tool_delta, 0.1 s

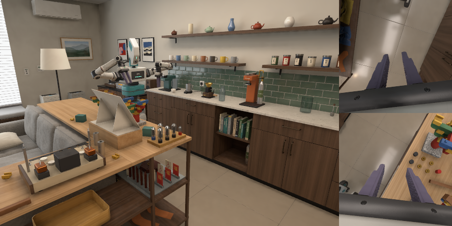R -415 318 2187, 39 90 -19, -40 -1 -92, 53. L -131 422 2592, 0 100 0, 35 0 94, 32. Base. Camera 661, 0 28 96, 100 0 0

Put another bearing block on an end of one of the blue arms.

R468537484493507511508 L500500500 B500500500
